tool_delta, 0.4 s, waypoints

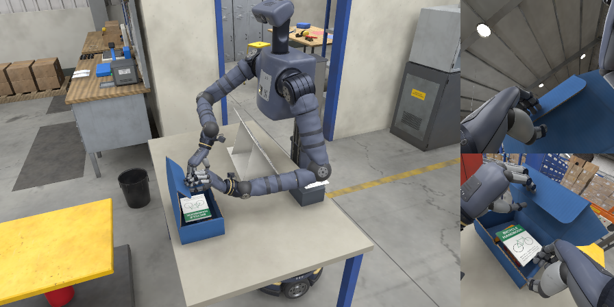R -159 799 1128, 14 97 -19, -78 -1 -63, 31, tips 15 24 125, 21 70 126, 4 69 125, -12 71 121, -27 73 109. L -189 711 967, -95 21 -24, 21 98 5, 30, tips 15 -24 124, 21 -70 125, 4 -68 125, -13 -70 122, -27 -72 109. Base. Camera 1720, -2 51 86, 100 5 0

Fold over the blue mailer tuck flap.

R500499489501500501504t500500500i500500500m499508504r500500500l500500500 L490492441479499500499t500500500i500500501m500501500r500500500l500500500 B500500500
